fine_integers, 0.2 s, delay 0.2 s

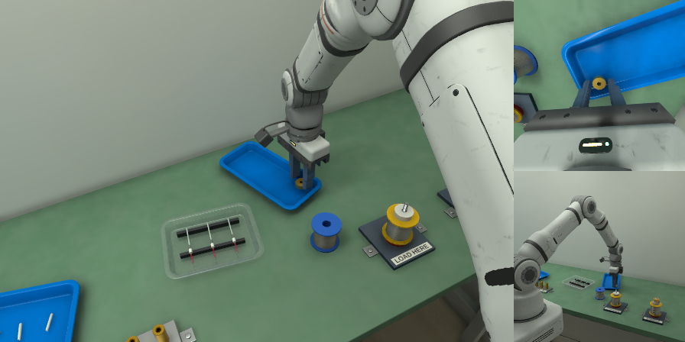R 676 -24 31, 0 0 -100, 95 31 0, 32. Base. Camera 113 195 608, 72 -16 -68, -26 -96 -5
67563,-2360,3098,18489,25391,22,3243,0,0,0

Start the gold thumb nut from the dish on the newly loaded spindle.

67533,-2381,1785,18491,25377,33,3243,22,0,0
